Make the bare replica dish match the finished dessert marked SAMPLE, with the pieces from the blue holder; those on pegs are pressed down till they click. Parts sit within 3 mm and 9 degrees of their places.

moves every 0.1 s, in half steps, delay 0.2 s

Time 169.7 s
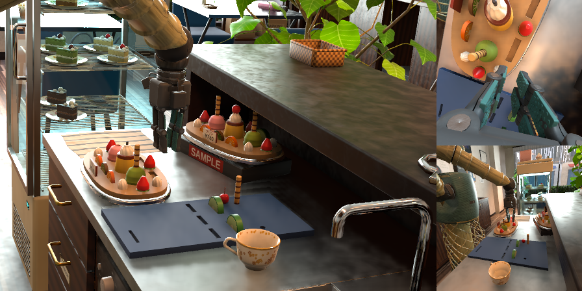C518 R486634641500600500587500550019e440525542

R576520437500508498500e502530473
R574524437500508498500e505530479
R569530442498508498500e508530485
R560534451498508498500
R547536461500506498500
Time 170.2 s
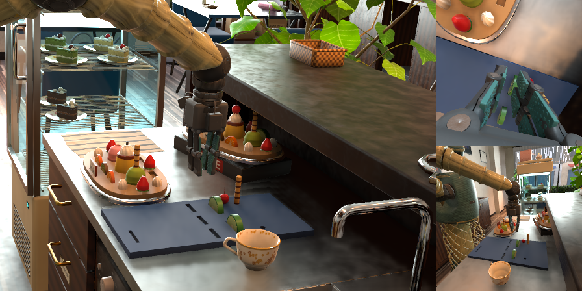C518 R506640623500600500590500543019e441534535

R529532476
R511526490
R502514500
R500504502
hold
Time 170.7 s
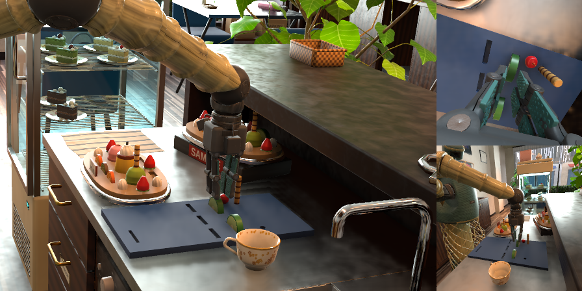C518 R514648617500600500591500541019e443538535

hold
R500512500
R500526500
R500532500e508520503
R500530502e508520503
R498522502e506514503
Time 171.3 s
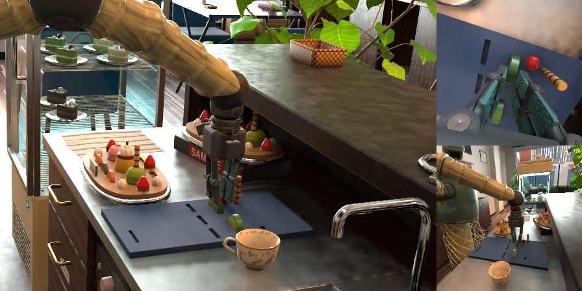C518 R514652617500600500591500541019e444541536

R498510500
R498504500
hold
R500500502500500500480
hold
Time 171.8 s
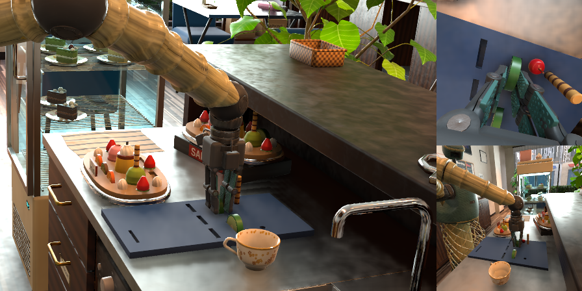C518 R514657617501600500591500541019e445543536

hold
hold
hold
R500498500
R500494500
R498484500
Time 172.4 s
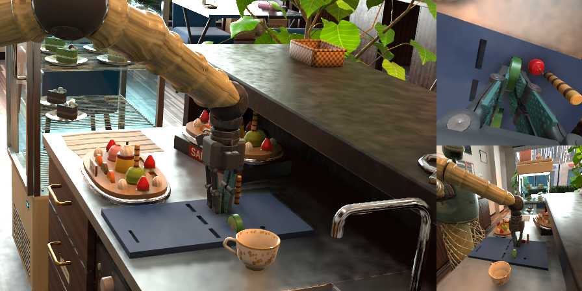C518 R514657617500600500591500541013e445543536

R496472503
R491458507
R482448517
R466452531500500502500e490474499
R450460545e493476505
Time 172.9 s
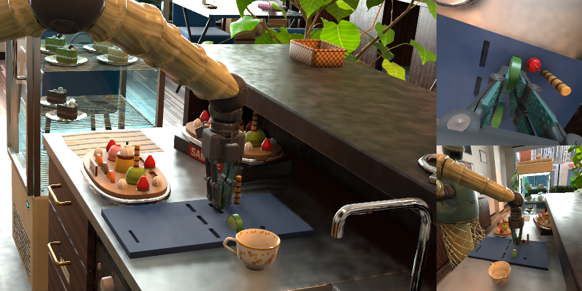C518 R513651618501600500591499541013e444539535

R439476555502502502500e496476513
R432486562e499476520
R426494565502500502500e502480526
R426500567e504484530
R430506564502500502500
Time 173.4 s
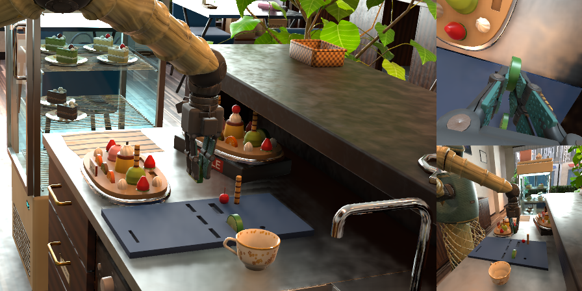C518 R499642630500600501592499540013e442532538

R431510560503500504500
R442518550
R457524538502500502500
R475526522e512512513
R489522508
